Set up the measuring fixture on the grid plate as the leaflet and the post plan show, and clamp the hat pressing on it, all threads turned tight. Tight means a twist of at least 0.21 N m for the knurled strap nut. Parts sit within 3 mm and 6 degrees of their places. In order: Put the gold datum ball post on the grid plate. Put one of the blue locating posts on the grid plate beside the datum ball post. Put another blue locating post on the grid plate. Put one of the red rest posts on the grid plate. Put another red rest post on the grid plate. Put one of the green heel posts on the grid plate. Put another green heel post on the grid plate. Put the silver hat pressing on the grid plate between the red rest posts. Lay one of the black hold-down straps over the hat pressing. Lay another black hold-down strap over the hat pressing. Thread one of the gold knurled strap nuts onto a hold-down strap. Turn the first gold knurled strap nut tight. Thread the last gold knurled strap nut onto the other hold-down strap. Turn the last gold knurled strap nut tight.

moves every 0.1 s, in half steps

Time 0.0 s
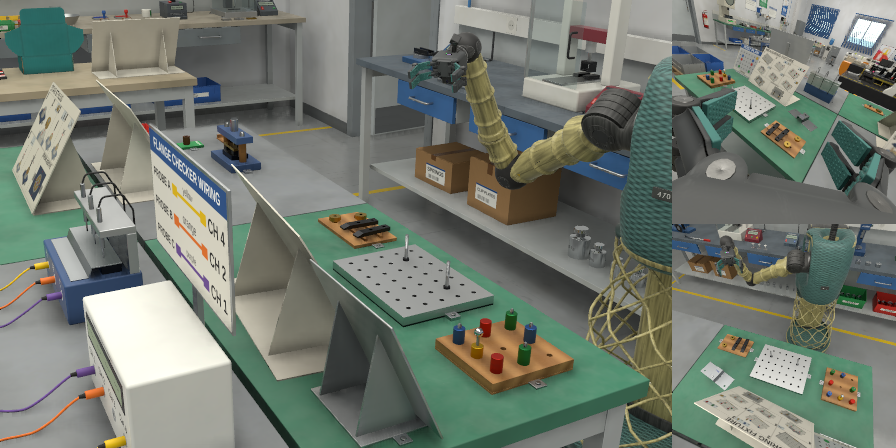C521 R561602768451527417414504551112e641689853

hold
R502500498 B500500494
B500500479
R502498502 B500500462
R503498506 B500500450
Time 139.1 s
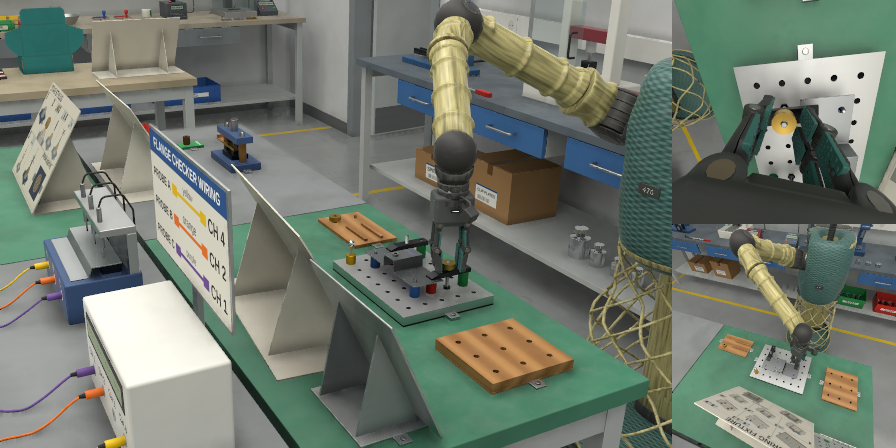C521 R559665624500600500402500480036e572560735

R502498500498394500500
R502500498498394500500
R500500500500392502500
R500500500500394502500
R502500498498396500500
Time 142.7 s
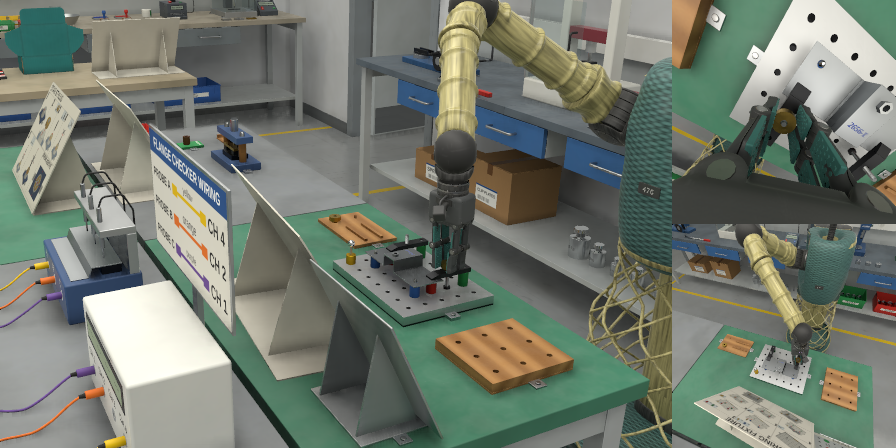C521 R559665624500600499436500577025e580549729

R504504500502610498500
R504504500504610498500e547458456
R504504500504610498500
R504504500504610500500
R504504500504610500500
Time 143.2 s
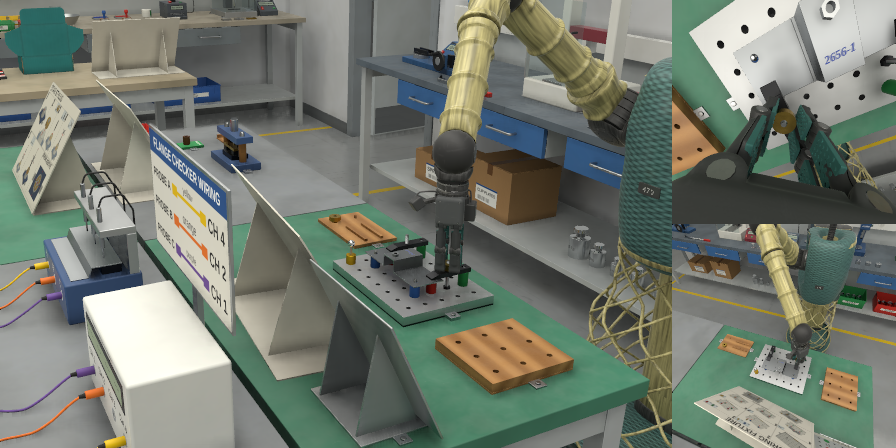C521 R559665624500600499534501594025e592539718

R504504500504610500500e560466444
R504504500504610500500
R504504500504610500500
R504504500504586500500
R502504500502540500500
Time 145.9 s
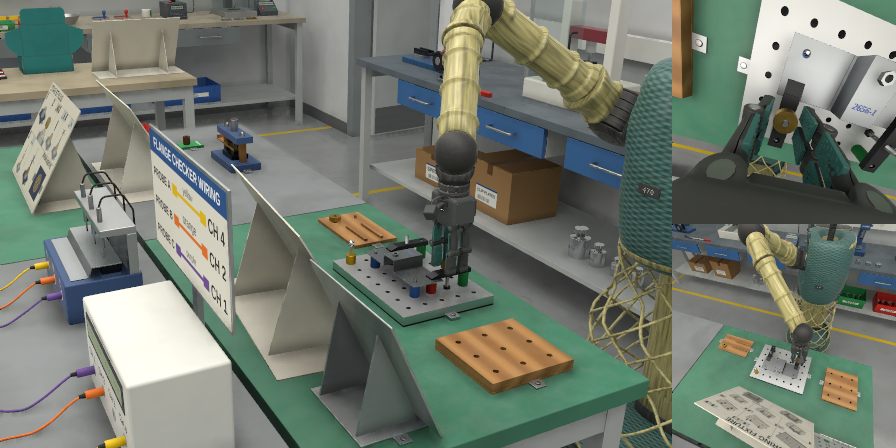C521 R559665624500600500442500581036e582548727

R500500500498388500500
R500500498498388500500
R502500500498388500500e469542526
R500500500500390500500
R500498500500392500500
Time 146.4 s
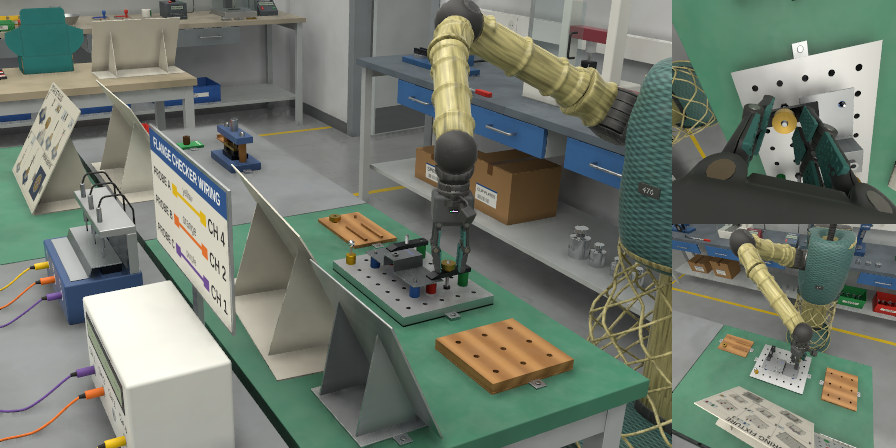C521 R559665624500600500401500489036e573559734

R500500500498394500500
R500500500498396500500
R502500500500392500500
R500500498500394500500e485530508
R500500498498396500500
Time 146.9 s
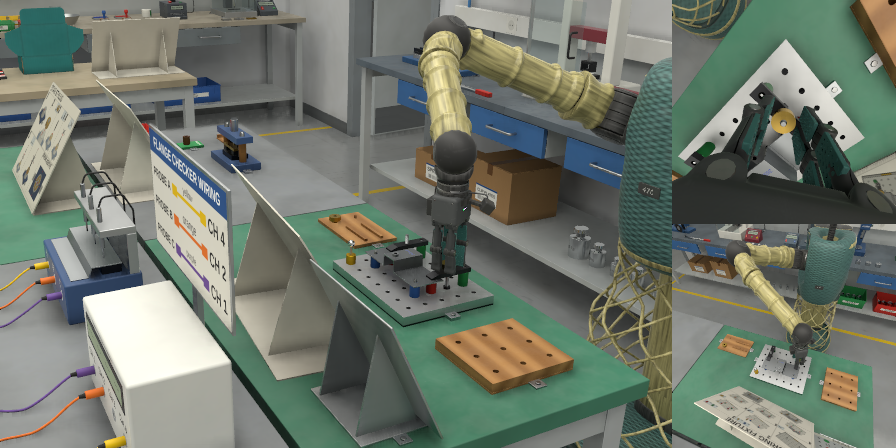C521 R559665624500600500456500410036e567570739

R502500500498396500500
R500500502498396502500
R500500500500396502500
R502500498500398500500
R502500500500400500500
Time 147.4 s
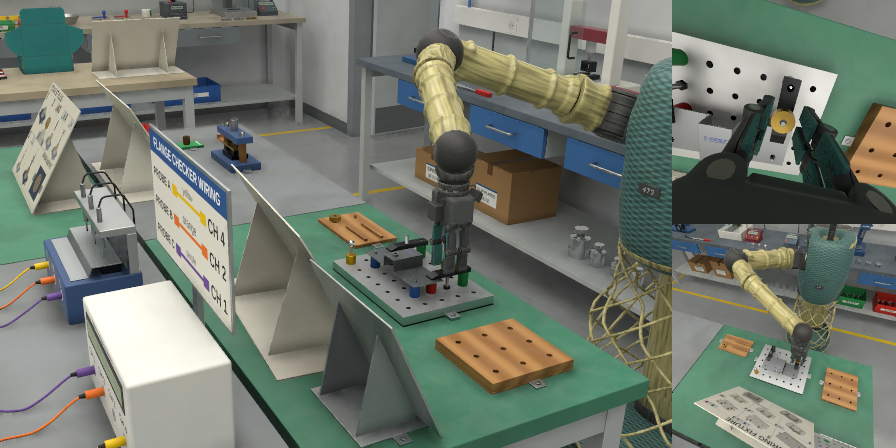C521 R559665624500600500550500414036e563578741

R500500500498398500464
R500500500498424500500
R500500500500466500500
hold
hold
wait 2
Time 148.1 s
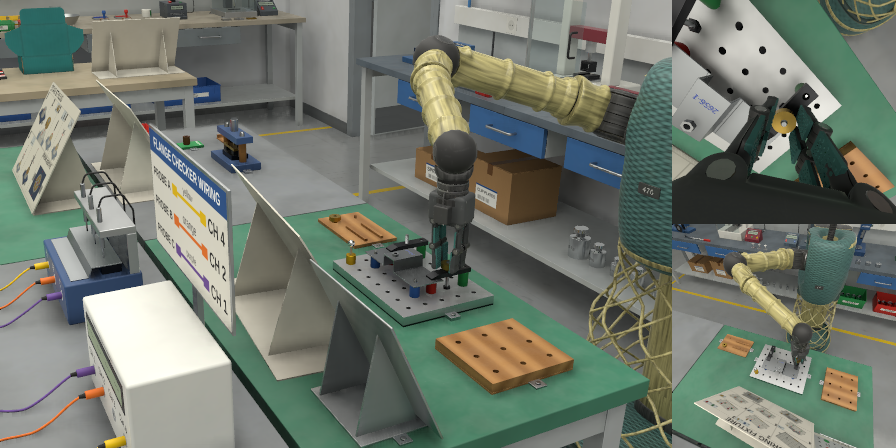C521 R559665624501600500582500443027e562582743

hold
hold
R502500498
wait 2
R502500498500544500500
R502500498500586500500
R502500498502600500500
R502500498502602500500
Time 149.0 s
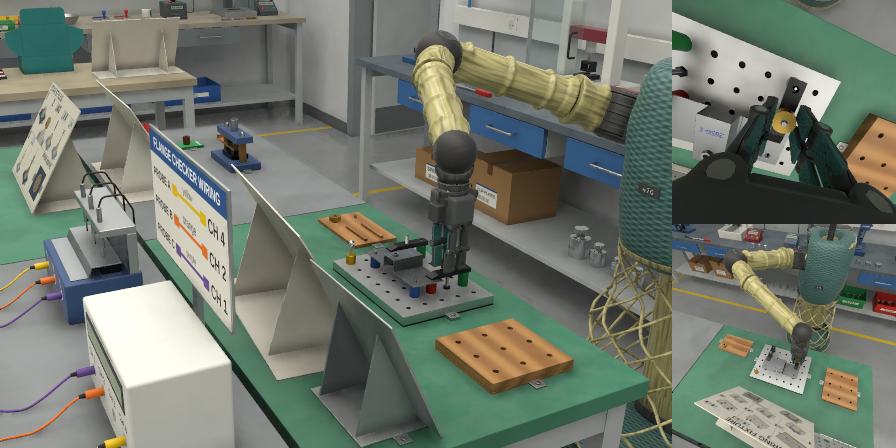C521 R559665624500600500545500411027e563579742

R502500498502604500500
R502500498502606500500
R502500498502606500500e516464486
R502500498502606500500
R504500498502608498500
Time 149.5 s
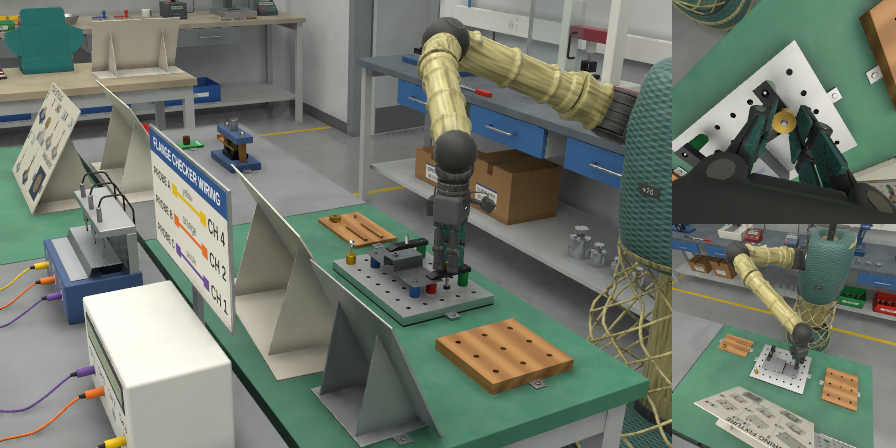C521 R559665624500600500449500414027e567570739

R504502498502606498500
R504502498502606498500
R504502498502608498500e524460479
R504502498502608498500
R504502498502608498500
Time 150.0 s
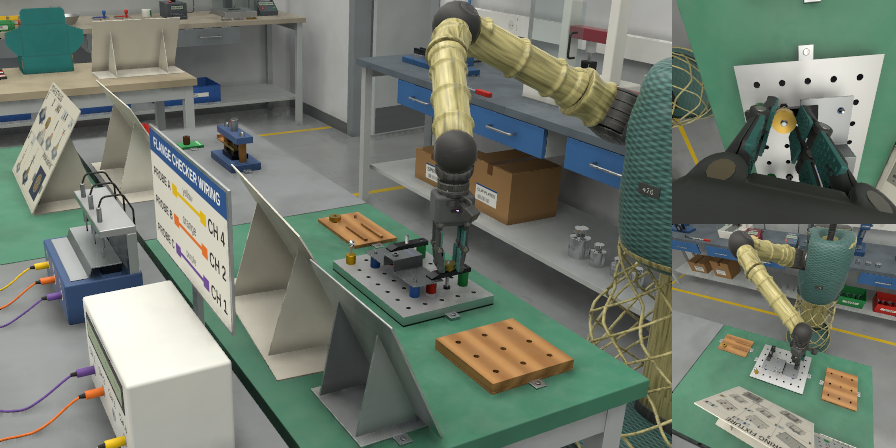C521 R559665624500600499400500498027e572560735

R504502498502606498500
R504502498502606498500
R504502498502608498500e534458468
R504502498502606498500
R504502498502608498500
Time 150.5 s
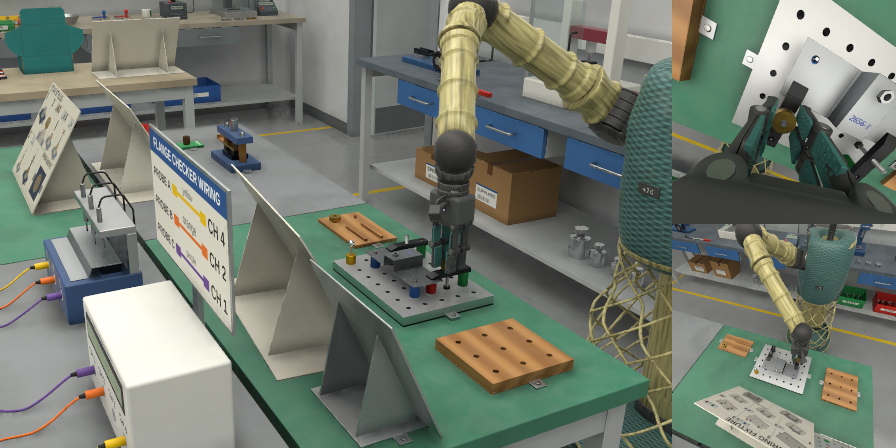C521 R559665624500600500444500583027e581549728

R504502498502606498500e544458460
R504502498502594498500
R504504498502578500500
R504504498502572500500
R504502498502568500500e514490484
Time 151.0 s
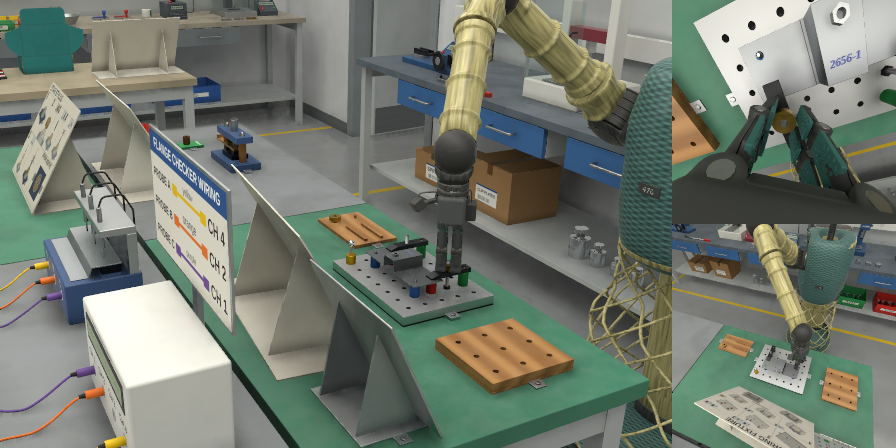C521 R559665624500600500522500597027e590540719

R504502498502554500500
R504502498500534498500e503498496
R504502498500524498500
R504502498500522500500e502500500
R504502498500522500500e497504504
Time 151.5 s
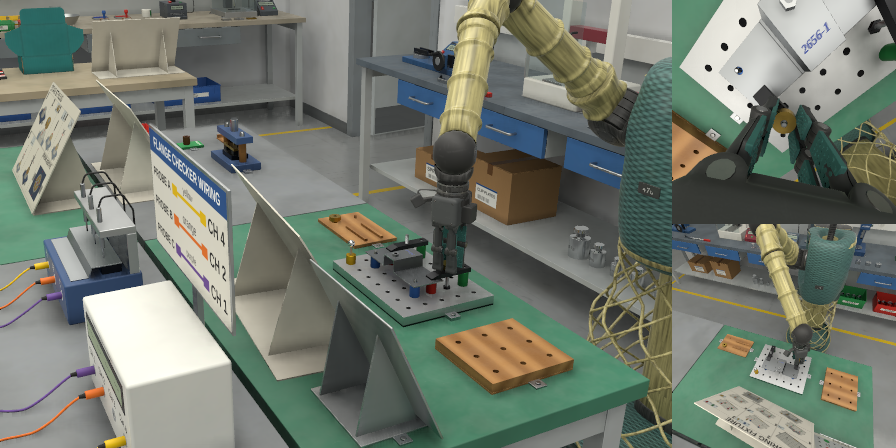C521 R559665624500600500554500584025e592539718

R504502498500524500500e491508507
R504502498500518498500
hold
hold
R502500500500500500500
hold
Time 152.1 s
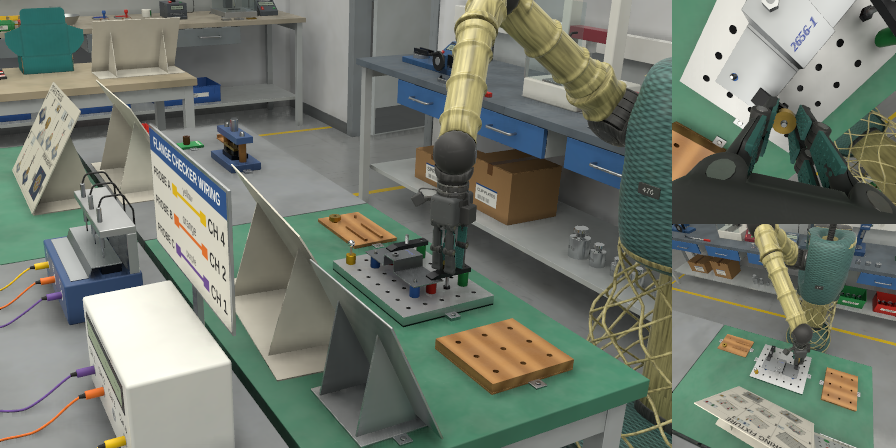C521 R559665624500600500562500578025e590540719

hold
hold
R500500500
hold
hold
hold
R500500500500500500515
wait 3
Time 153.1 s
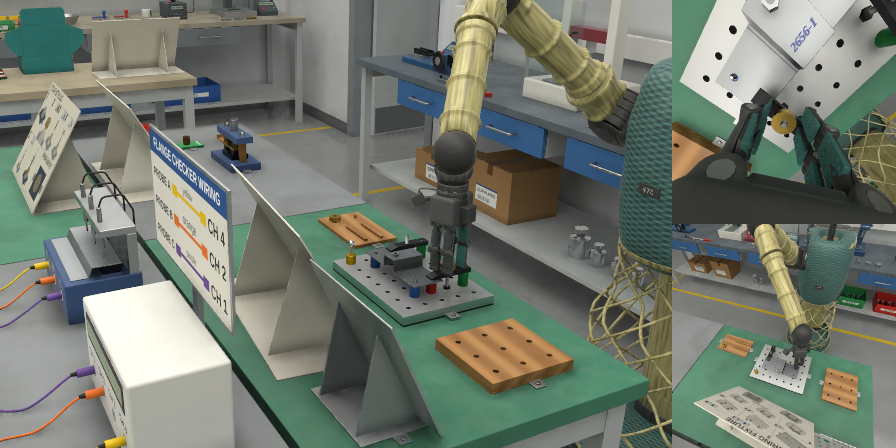C521 R559665624500600500562500578040e590540720

R502498500
R504488500500502500500
R502474500
R492458515500492500500
R480446537500482500503
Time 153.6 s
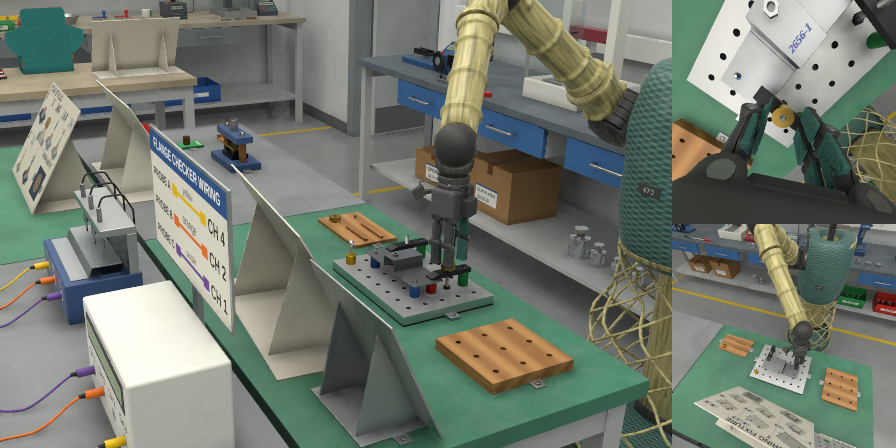C521 R558660625500600500561500579040e591538722

R464458565500472500500
R450478585500462500500
R443494592500456498500
R443500592500456500500
R445500593500456500500
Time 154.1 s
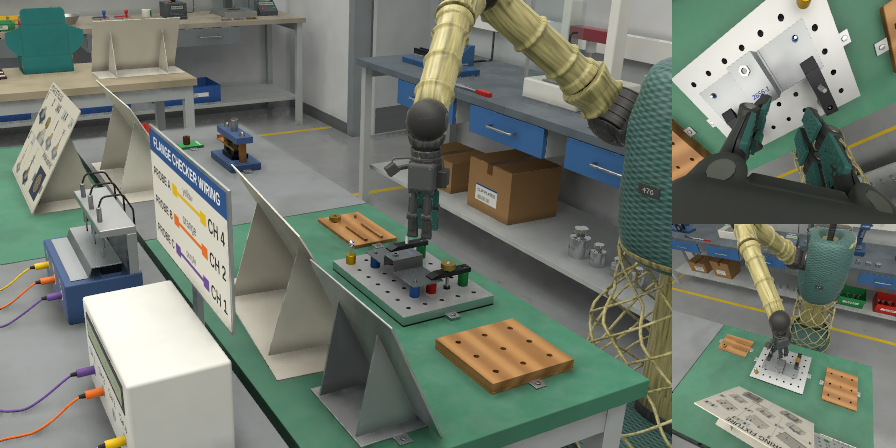C521 R545654648500600500530500595043e583540747

R447498595500456500500e477522595
R445500595500456500500e483524593
R443500592500456500500
R443500592500456502500
R445500593500456502500
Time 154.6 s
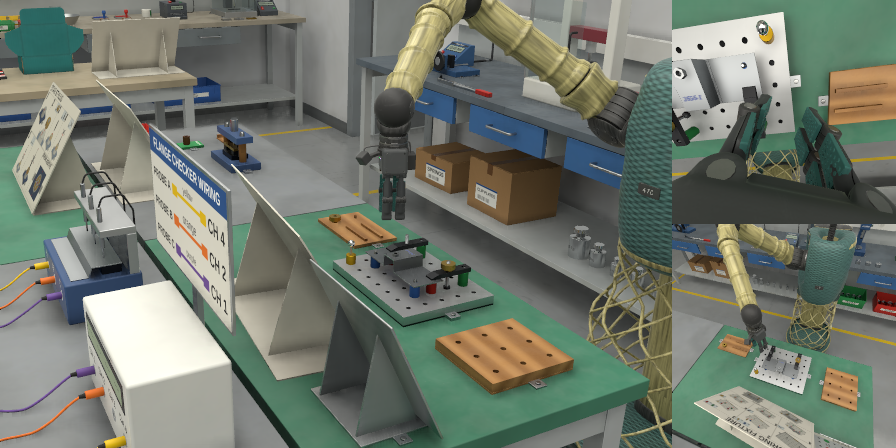C521 R530654674500600499488501599043e578548774

R445500595500456500500
R445500593500456500500
R445500591500456502500
R445500593502456502500
R445500593502456502500
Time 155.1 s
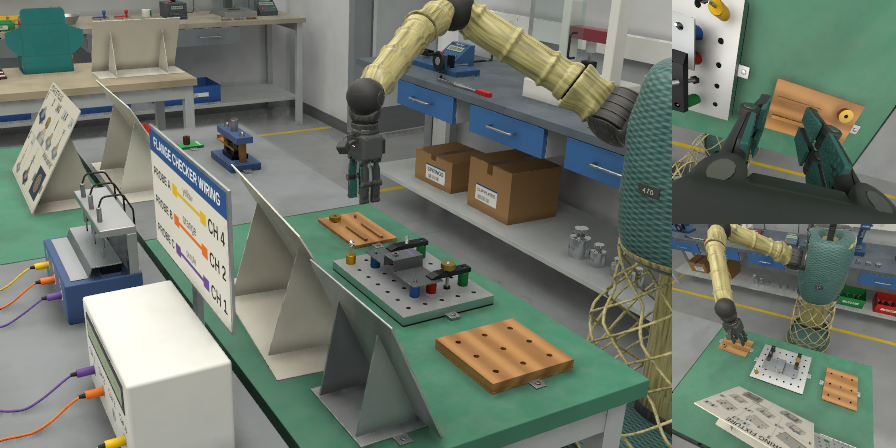C521 R515654700500600500448501585043e577558797

R445502591500456502500
R446514589500458500500
R448530585500460500500
R462554565502468502500
R475568541502480502500
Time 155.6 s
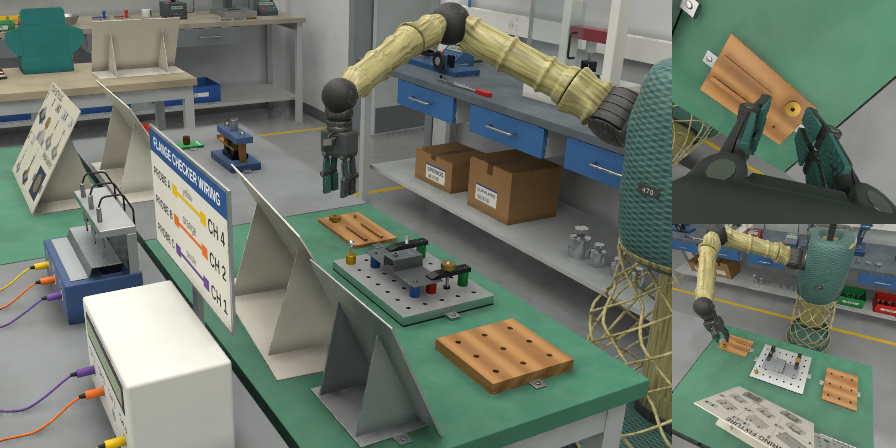C521 R501661724501600499420501560043e577570811

R488560520502490502500
R497538504
R502518500
hold
R502498498
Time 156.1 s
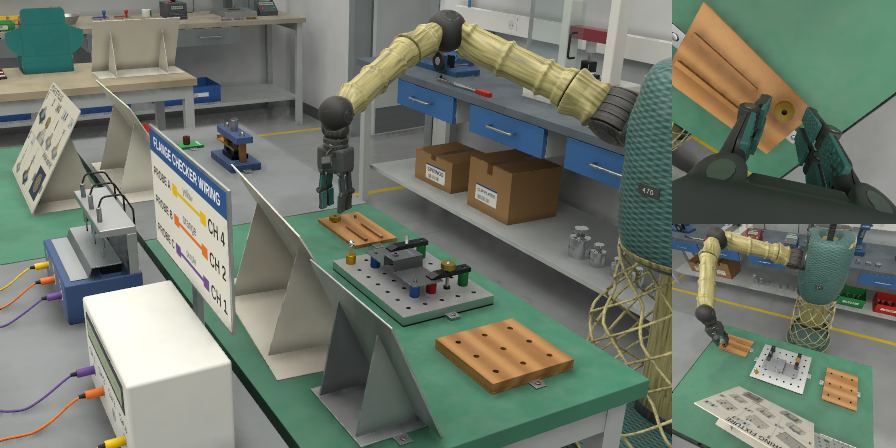C521 R499671727500600500418500557043e576574812

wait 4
R502496498
hold
hold
hold
R500506498
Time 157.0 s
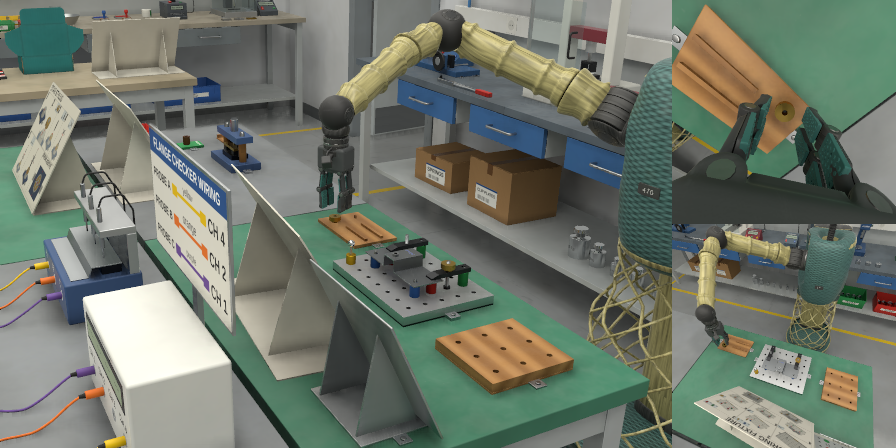C521 R499670727500600500418500557043e576574812

R500516498
R500526498
R500534500
R502528500
R502518500
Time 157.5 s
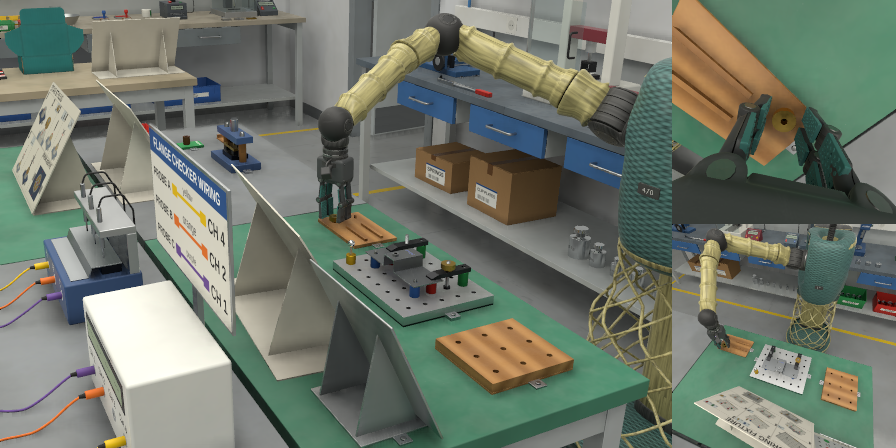C521 R499678726500600501418500557043e574576810

R502508498498500500500
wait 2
R502498500500500500460
R502498500500500500460
R500498500500500500460
hold
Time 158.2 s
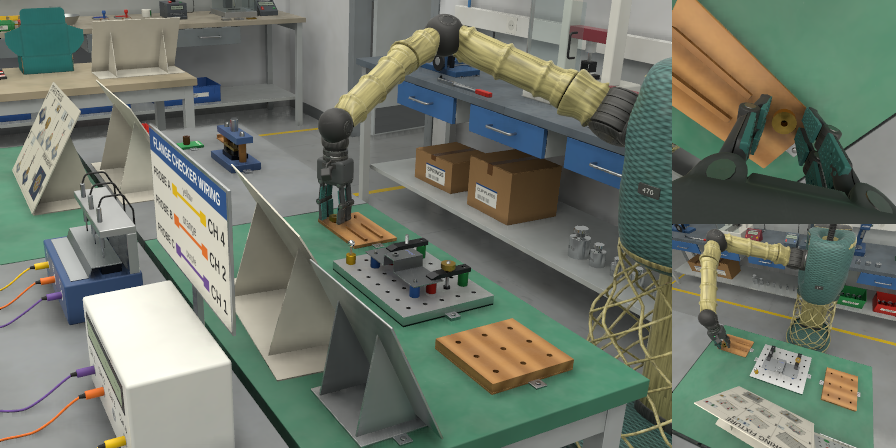C521 R499678726500600500418500557043e574577811

hold
hold
R502498500500500500473
hold
hold
hold
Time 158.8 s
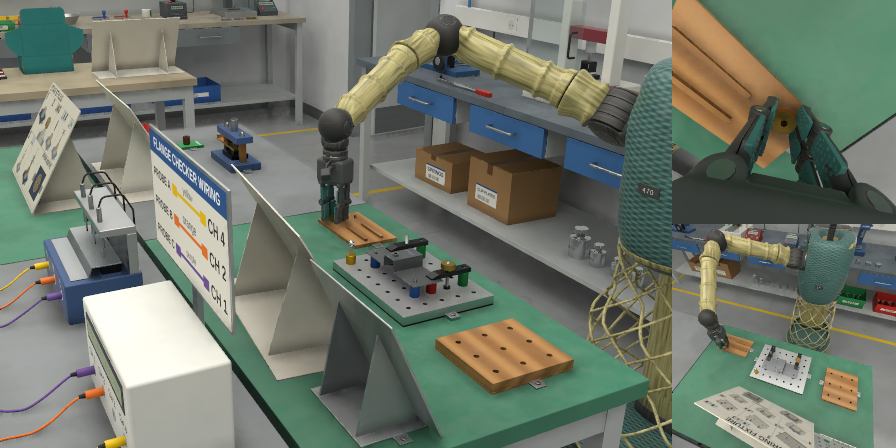C521 R499679727500600500418501557027e574577811

R502486498
R502470498
R502442498500498500500
R505418493502492500500
R513408478502470500500
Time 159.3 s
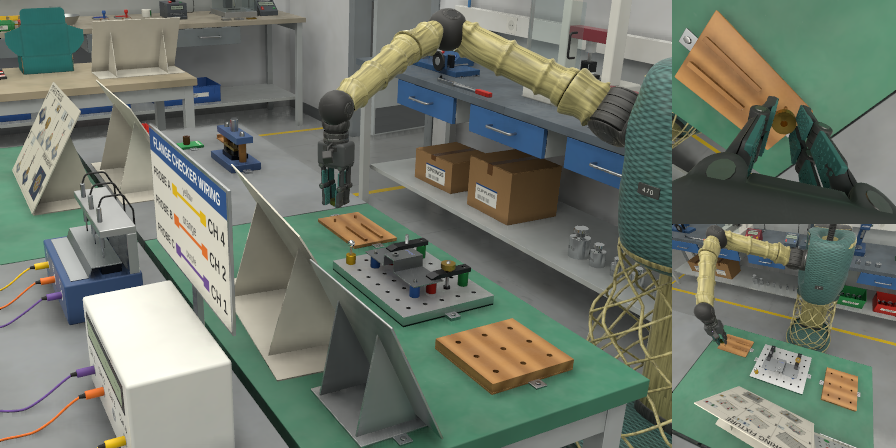C521 R500665725500600500415500552027e576573812

R523410461500448502500
R534432448500430500500
R539456441500418500500
R539480439500416500500
R539492437500416500500
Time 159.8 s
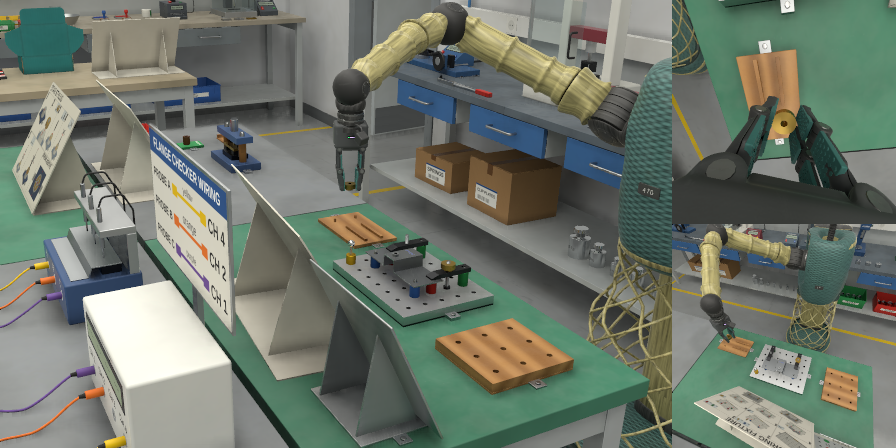C521 R509652710500600500401500484027e577569808

R541496437500414500500
R541496437498412500500
R539498437498414500500
R539500439498414500500
R541500437500414500500
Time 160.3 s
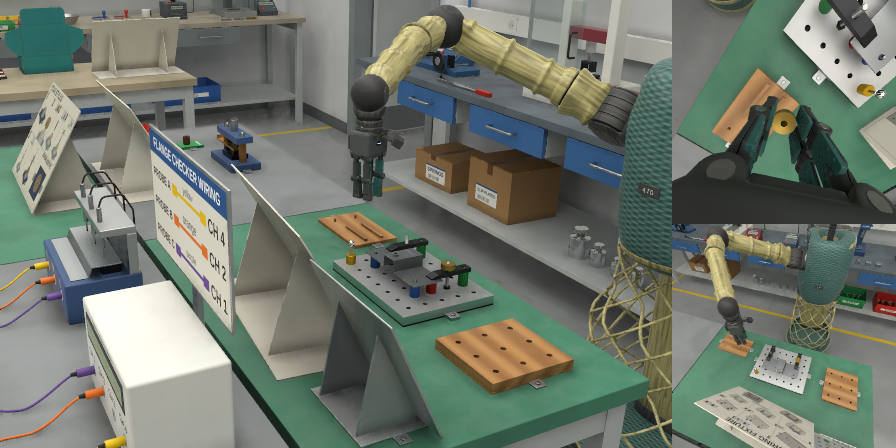C521 R520651693500600500446500416027e573570800

R541498439500414500500
R541498439498414500500
R541498439498414500500
R539498437498414500500
R539500437500414500500
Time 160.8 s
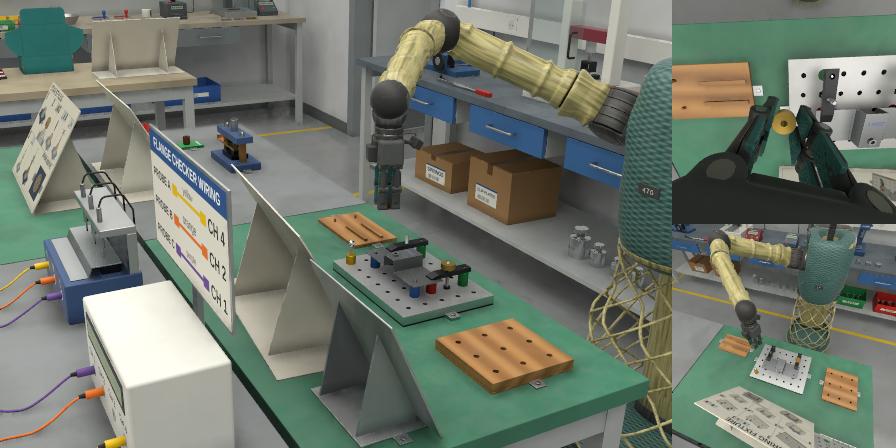C521 R530651676500600500524500403027e569571789

R541502437500412500500
R541506437498414500500
R535514443498422500500
R530522452498432500500
R520526469498458500500
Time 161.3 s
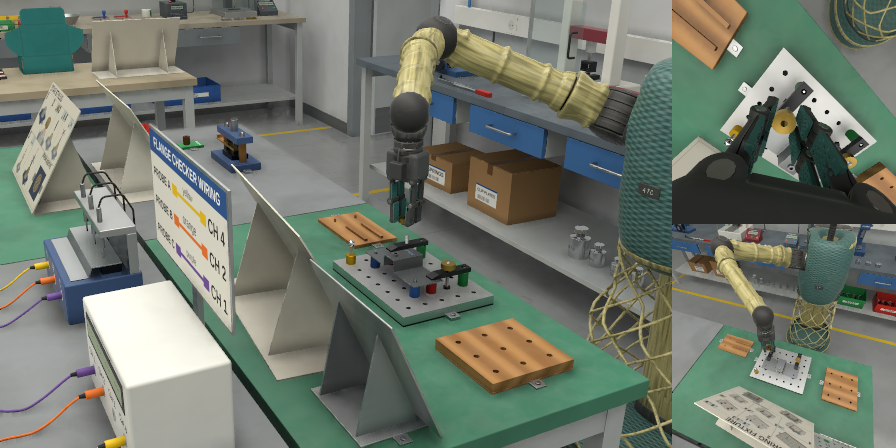C521 R540655661500600500582500443027e565575777

R508526487500482500500
R502514500
hold
R502500500
hold
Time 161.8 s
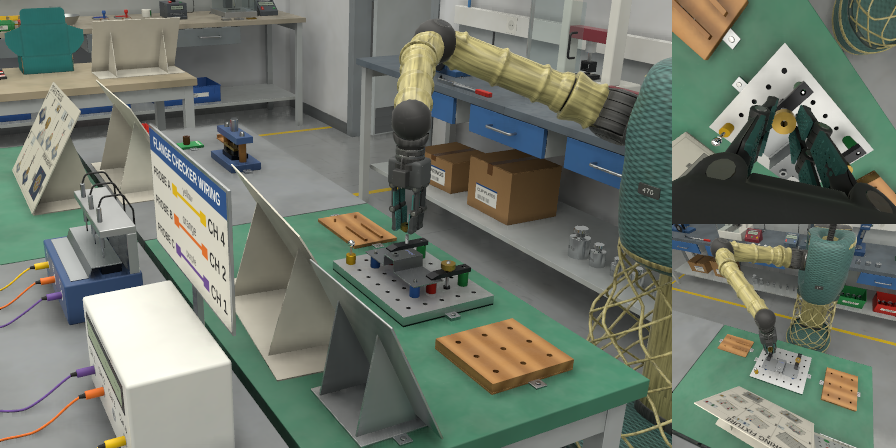C521 R540658660500600500584500446027e564576776

hold
hold
R500500502
R500500502
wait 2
R502500500
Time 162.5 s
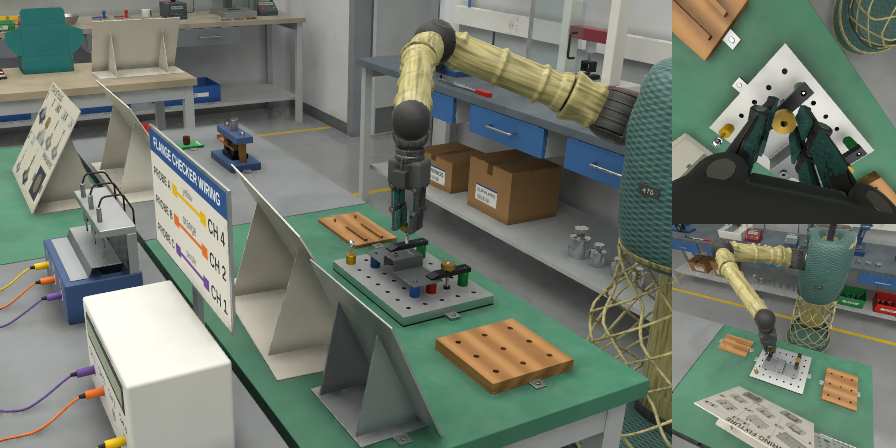C521 R540658660501600500584500446027e564576776

R502504500
R502508500
R502510500
R500508498
R500508498
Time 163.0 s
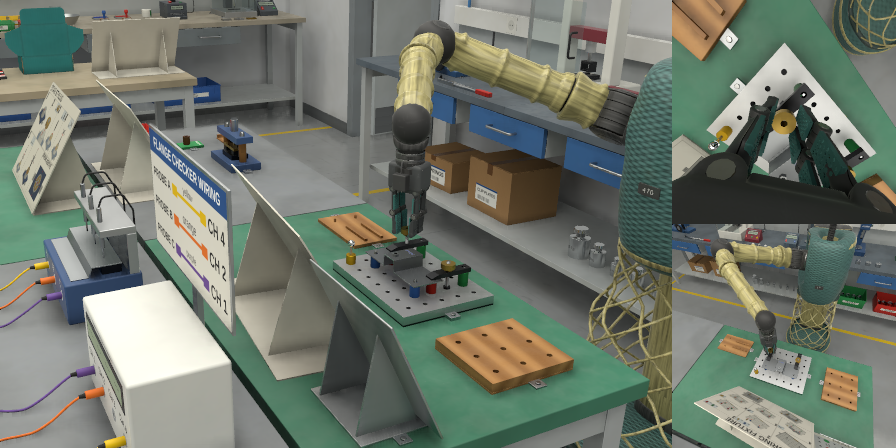C521 R540661660501600500584500446027e564577776

R500508500
R502508500
R502508500
R500508500
R500508500
